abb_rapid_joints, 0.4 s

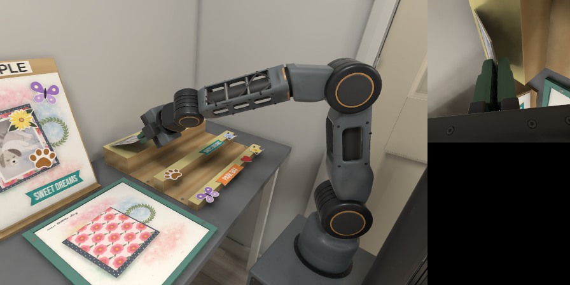R joints -32 8 104 -43 25 -35, 546 241 102, 76 13 -64, -63 -11 -77, 4. Torso joints 192. Base. Camera 6 596 416, 57 -69 -45, -74 -66 8
MoveAbsJ [-32.2,8.2,104.2,-42.9,25.5,-35.3], vmax, fine, tool0;
g_MoveTo 3.7;
Set_torso [192.0];
Set_base [0.0,0.0,0.0];

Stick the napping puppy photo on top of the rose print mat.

MoveAbsJ [-32.9,4.3,102.3,-35.8,30.9,-43.0], vmax, fine, tool0;
g_MoveTo 0.5;
